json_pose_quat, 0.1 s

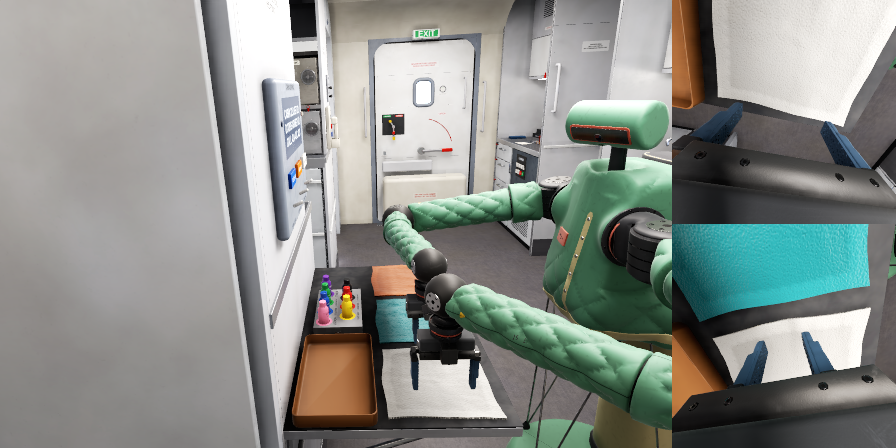R 588 168 52, 0 0 -100, -100 1 0, 49. L 593 382 82, 0 0 -100, -100 1 0, 110. Base. Camera 776 1135 694, 4 -95 -31, -100 -2 -5
{"right": {"position": [0.588, 0.168, 0.052], "rotation": [0.001, -0.703, 0.712, -0.001], "gripper": 0.049}, "left": {"position": [0.593, 0.382, 0.082], "rotation": [0.000, -0.704, 0.711, -0.002], "gripper": 0.110}, "base": [0.000, 0.000, 0.000]}

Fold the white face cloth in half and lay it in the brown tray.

{"right": {"position": [0.587, 0.167, 0.049]}, "left": {"position": [0.593, 0.382, 0.076], "gripper": 0.090}}
